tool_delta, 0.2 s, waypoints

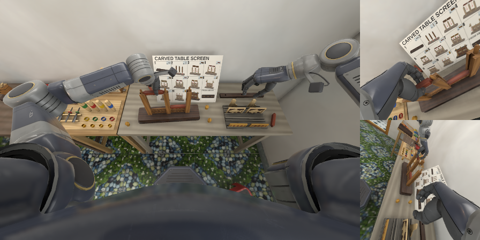R 307 407 346, -9 100 3, -92 -9 37, 30, tips 15 24 124, 24 70 126, 6 69 126, -10 40 66, -21 39 60. L -118 472 415, 0 100 -8, 8 -8 -99, 13, tips 14 -33 124, 24 -61 125, 6 -62 125, -10 -43 56, -22 -41 51. Base. Head 0 62. Camera 715, 0 88 47, 100 0 0

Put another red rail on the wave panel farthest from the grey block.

R500500500500500500501t500499500m500500500r500500500l500500500 L500497538500500500487t502486496i499508497m500506498r500500500l501500500 B500500500
